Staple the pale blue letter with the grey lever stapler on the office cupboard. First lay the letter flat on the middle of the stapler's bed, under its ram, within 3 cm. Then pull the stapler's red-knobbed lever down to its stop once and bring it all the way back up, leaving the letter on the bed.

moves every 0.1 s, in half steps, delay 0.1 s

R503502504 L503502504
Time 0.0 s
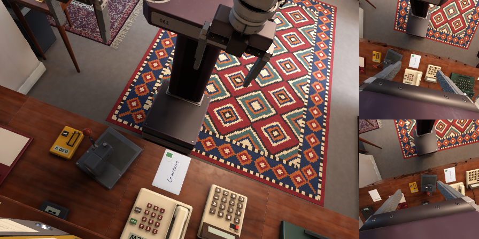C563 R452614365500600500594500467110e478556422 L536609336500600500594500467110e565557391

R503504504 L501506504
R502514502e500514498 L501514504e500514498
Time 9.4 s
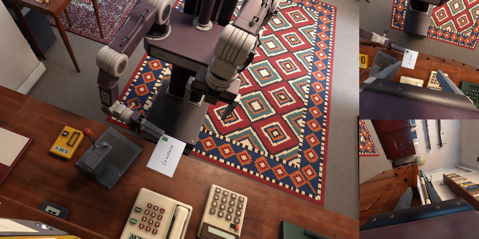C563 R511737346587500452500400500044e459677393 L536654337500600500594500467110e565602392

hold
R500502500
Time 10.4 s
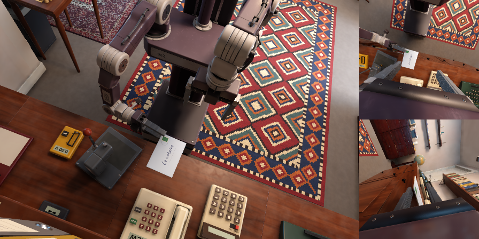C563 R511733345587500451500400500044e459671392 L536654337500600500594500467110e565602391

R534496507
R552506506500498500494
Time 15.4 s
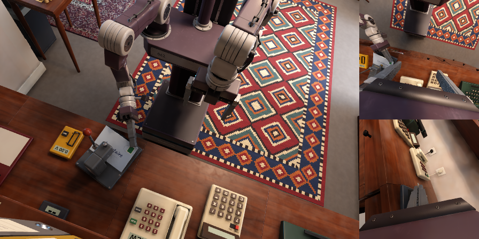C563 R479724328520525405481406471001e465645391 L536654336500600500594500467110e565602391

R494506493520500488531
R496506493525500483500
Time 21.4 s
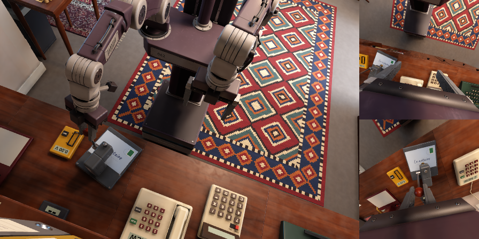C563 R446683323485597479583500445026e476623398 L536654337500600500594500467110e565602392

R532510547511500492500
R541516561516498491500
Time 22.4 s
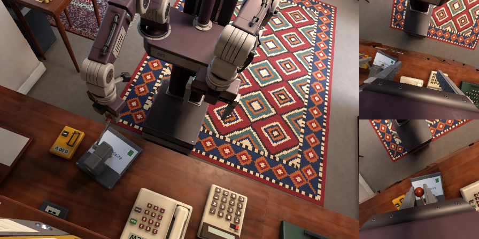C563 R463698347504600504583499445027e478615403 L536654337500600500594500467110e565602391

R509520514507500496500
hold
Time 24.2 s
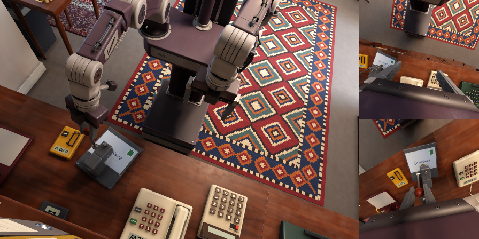C563 R447683323486597479584500446026e475623398 L536654336500600500594500467110e565602391

hold
hold
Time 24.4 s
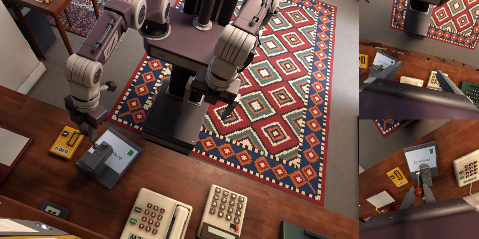C563 R446683323486597479584500446026e475623398 L536654337500600500594500467110e565602392

R502500502498502500534
hold
hold
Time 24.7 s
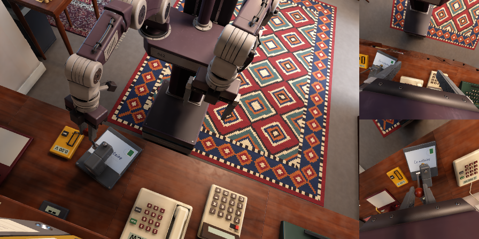C563 R447683323486597478584500445035e475623398 L536654337500600500594500467110e565602392

R500500502500500502500
hold
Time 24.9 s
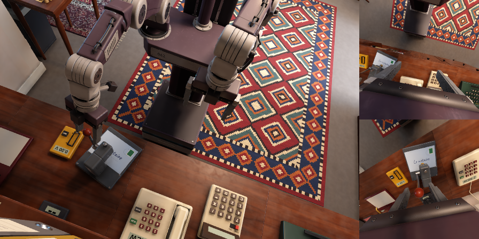C563 R447683323486597478584500445060e476623398 L536654336500600500594500467110e565602391

R501502504
R504496507500500500508
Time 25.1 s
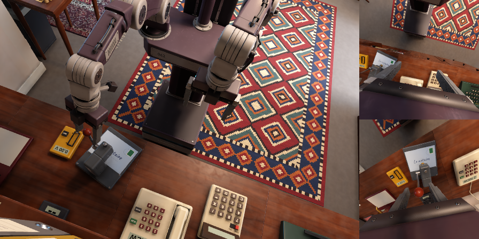C563 R447683322485597479584500445060e476623398 L536654336500600500594500467110e565602392

R507480513
R512458520500500500517
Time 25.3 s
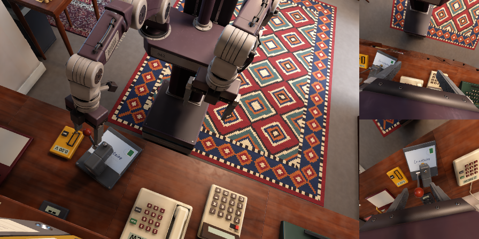C563 R447682323486597479584500445068e476622399 L536654336500600500594500467110e565602392

R518438529
R523426534500500500517
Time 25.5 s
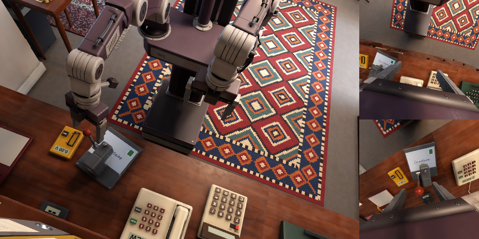C563 R448677325486597479584500445085e477618401 L536654336500600500594500467110e565602392

R524422538
R521432534500500500508
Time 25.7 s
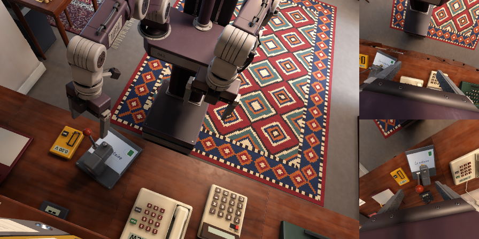C563 R451668328485597478584500445102e479615404 L536654337500600500594500467110e565602392

R515450525
R509470516
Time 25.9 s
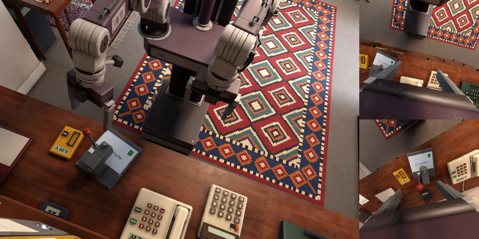C563 R452661331485596478584500445110e479613406 L536654337500600500594500467110e565602391

hold
R503500505
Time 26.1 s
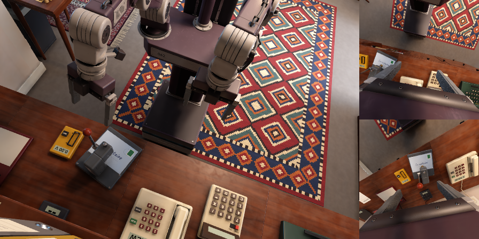C563 R453659332485596478584500445110e480612406 L536654337500600500594500467110e565602391

hold
hold
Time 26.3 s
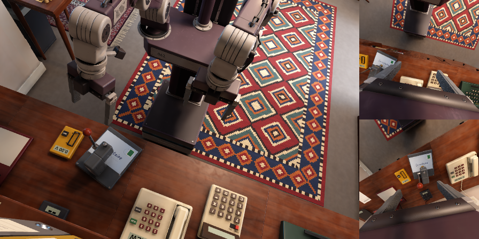C563 R453659332485597478584500445110e480612406 L536654336500600500594500467110e565602391

hold
hold
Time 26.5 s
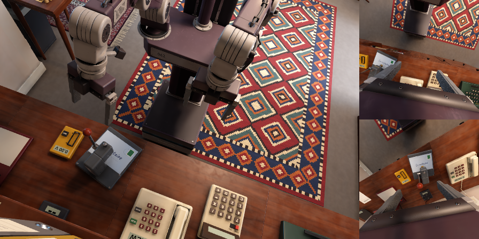C563 R453658332485597478584500445110e480612406 L536654337500600500594500467110e565602391

hold
hold
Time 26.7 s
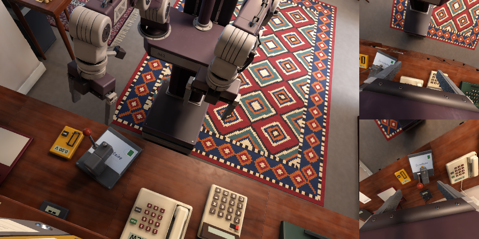C563 R453658332485597478584500445110e480612406 L536654337500600500594500467110e565602391

hold
hold
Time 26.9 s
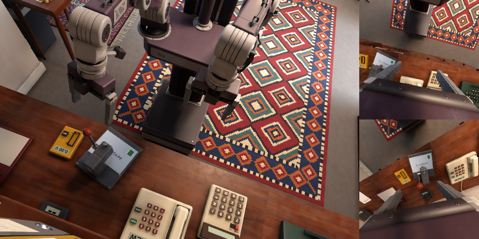C563 R453659332485597478584500445110e480613406 L536654336500600500594500467110e565602391

done
